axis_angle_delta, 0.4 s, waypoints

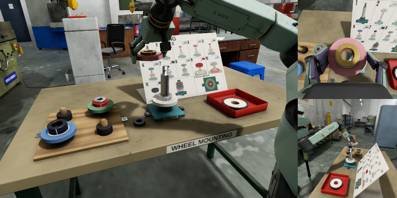R 767 -40 221, 64 -7 -77, -11 -99 0, 99. Base. Camera 188 247 359, 81 -40 -42, -45 -89 -3

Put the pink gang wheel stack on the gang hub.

position: -1.9 -5.5 -1.3; rotation: -0.04 0.01 -1.00 4.0; gripper: 9.0
